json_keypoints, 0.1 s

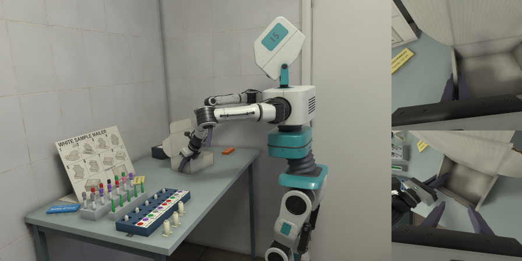R 512 68 140, -5 42 -91, 11 -90 -42, 71. L 597 214 24, 60 -10 -80, -17 -99 0, 9. Base. Camera -352 1555 559, 52 -83 -19, -85 -52 -6
{"right": {"points": [517.2, 17.9, 248.4, 506.8, 109.3, 158.8, 516.5, 26.9, 120.3]}, "left": {"points": [525.4, 226.1, 120.0, 594.5, 199.5, 24.4, 599.3, 228.2, 24.4]}, "base": [0.0, 0.0, 0.000]}

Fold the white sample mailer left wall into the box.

{"right": {"points": [518.0, 18.0, 247.7, 507.3, 109.4, 158.1, 517.1, 27.0, 119.6]}, "left": {"points": [550.3, 221.5, 118.0, 616.0, 183.0, 22.5, 626.1, 228.0, 22.4]}, "base": [0.1, 0.0, 0.000]}
